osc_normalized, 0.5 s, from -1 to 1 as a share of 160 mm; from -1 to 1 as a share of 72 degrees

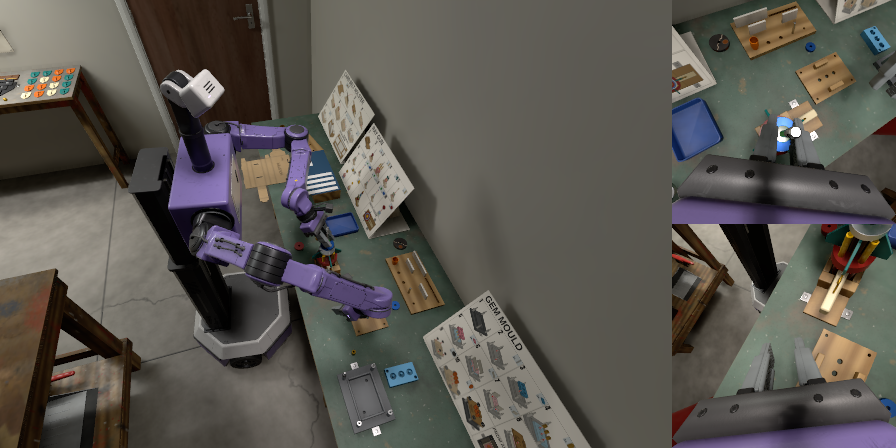R 433 -393 125, -39 40 -83, 72 70 0, 31. L 430 -162 170, 51 -30 -81, -51 -86 0, 21. Base. Camera 296 -880 1171, 13 61 -78, 99 -16 4

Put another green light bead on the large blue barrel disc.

[0.000, 0.000, 0.000, 0.000, 0.000, 0.000, 0.35, 0.000, -0.003, -0.002, -0.001, 0.000, 0.007, 0.35, 0.000, 0.000, 0.000]
